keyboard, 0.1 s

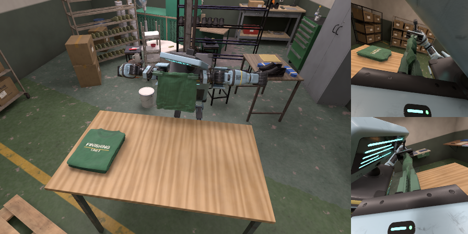R -95 629 1208, 97 0 -23, -23 2 -97, 6. L 103 633 1178, -100 1 6, 6 -1 100, 8. Base. Camera 1045, 1 65 76, 100 -1 0

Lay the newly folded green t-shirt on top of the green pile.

R> x2 L> x2 B 7 -17 0.1
